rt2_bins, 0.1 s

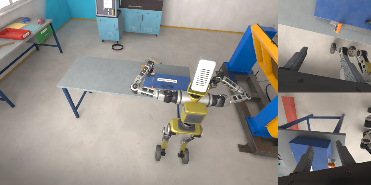R 358 -234 253, 32 12 -94, -93 -12 -34, 52. L 357 400 272, -1 0 -100, -5 -100 0, 80. Base. Camera -873 406 1386, 68 5 -73, 10 -99 2

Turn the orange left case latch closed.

1 128 128 128 128 128 128 134 128 128 128 128 128 128 70 128 128 128
